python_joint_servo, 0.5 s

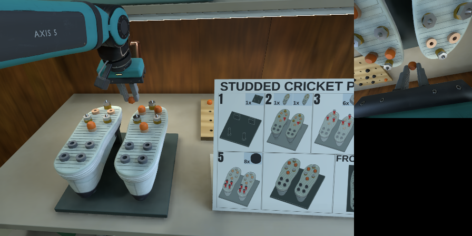R joints 29 -14 113 3 62 -13, 524 -246 169, 30 -11 -95, 30 95 -2, 19. Base. Camera -83 -265 478, 82 -15 -55, -21 -98 -5
arm.servo_j([0.510, -0.239, 1.978, 0.057, 1.076, -0.225])
arm.gripper.move(0.019)
base.move(0.000, 0.000, 0.000)

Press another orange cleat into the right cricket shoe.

arm.servo_j([0.420, -0.334, 2.018, 0.043, 1.141, -0.133])
arm.gripper.move(0.009)
